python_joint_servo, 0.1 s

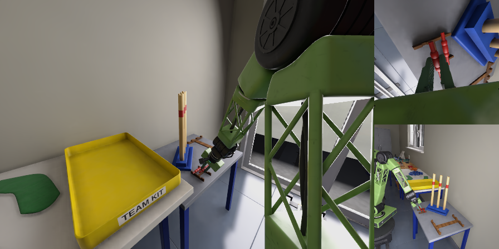R joints -2 13 134 60 22 -8, 631 96 44, 34 34 -87, 62 61 48, 14. Torso joints 190. Base. Head 0 19. Camera 33 194 533, 94 -1 -33, -1 -100 0
arm.servo_j([-0.028, 0.219, 2.338, 1.056, 0.391, -0.135])
arm.gripper.move(0.014)
torso.move(0.190)
base.move(0.000, 0.000, 0.000)
head.move(-0.007, 0.336)

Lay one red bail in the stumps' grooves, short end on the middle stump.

arm.servo_j([-0.032, 0.181, 2.247, 0.833, 0.493, 0.074])
arm.gripper.move(0.000)
